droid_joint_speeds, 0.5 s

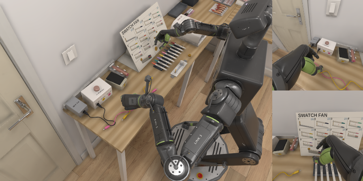R joints 14 54 -15 132 36 -72 85, 464 -228 180, 29 52 -80, 88 -48 0, 17, tips 15 25 125, 15 69 125, 7 43 75, -10 40 66, -22 39 60. L joints 38 70 -47 133 34 -62 106, 462 216 183, 29 -53 -80, -88 -48 0, 17, tips 15 -24 124, 15 -69 126, 7 -43 74, -10 -41 66, -21 -39 59. Torso joints 419. Base. Camera 172 806 1119, 24 -55 -80, -92 -40 1

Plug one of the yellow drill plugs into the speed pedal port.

[0.04, -0.03, -0.03, -0.01, -0.02, -0.03, 0.00, 0.82, 0.000, 0.000, 0.000, 0.000, 0.000, 0.000, 0.000, 0.000, 0.000, 0.000, 0.000, 0.000, 0.000, 0.000, 0.000, -0.01, 0.01, 0.00, -0.03, 0.01, 0.04, -0.01, 0.83, 0.000, 0.000, 0.000, 0.000, 0.000, 0.000, 0.000, 0.000, 0.000, 0.000, 0.000, 0.000, 0.000, 0.000, 0.000, 0.000, -0.110, -0.211, -0.376]
